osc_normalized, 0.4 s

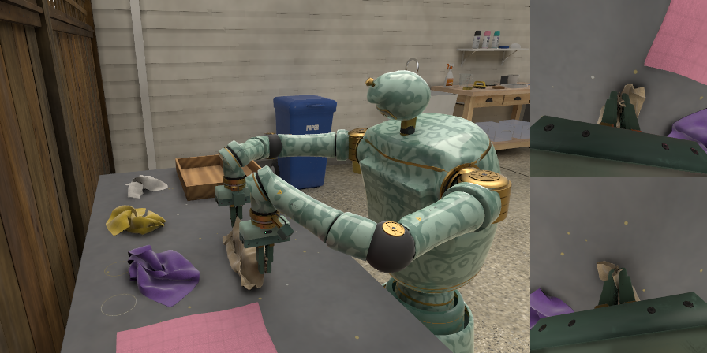R 592 -169 56, 0 0 -100, -100 0 0, 5. L 588 81 57, 0 0 -100, 100 -1 0, 7. Base. Camera 841 816 563, -31 -89 -33, -94 33 0

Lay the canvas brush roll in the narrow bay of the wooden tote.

[-0.002, 0.006, 0.026, 0.000, 0.000, 0.000, 0.92, -0.002, 0.005, 0.027, 0.000, 0.000, 0.000, 0.90, 0.000, 0.000, 0.000]
